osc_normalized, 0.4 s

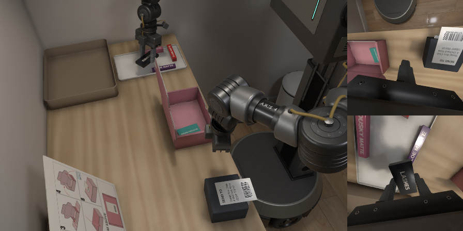R 587 -322 891, 15 10 -98, -59 81 -1, 48. L 470 250 953, 0 -17 -99, 26 95 -16, 0. Camera 713 779 1770, -13 -64 -76, -97 24 -3

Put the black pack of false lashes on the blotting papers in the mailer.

[-0.325, 0.434, 0.092, 0.008, -0.007, -0.030, 0.22, 0.001, -0.001, 0.000, 0.000, 0.000, 0.000, 1.00]
